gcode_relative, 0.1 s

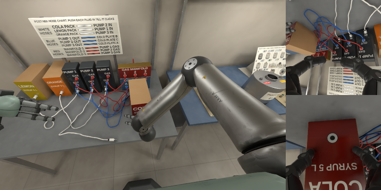R 525 -54 88, 77 1 -64, -3 100 -1, 78, tips 0 -48 145, 23 103 129, 0 47 147, -23 102 129. L 490 391 333, 54 -39 -75, 58 82 0, 25, tips 0 22 129, 23 -102 129, 0 -21 131, -23 -103 129. Base. Camera 128 -7 738, 66 -9 -74, -13 -99 0

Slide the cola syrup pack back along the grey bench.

T1 G91 G1 X-9.0 Y-0.1 Z6.9 A0.0 B0.0 C0.0 S81.0
T2 G91 G1 X0.5 Y-0.2 Z-0.2 A0.0 B0.0 C0.0 S25.0
M100 (base) 0.6 0.0 0.0
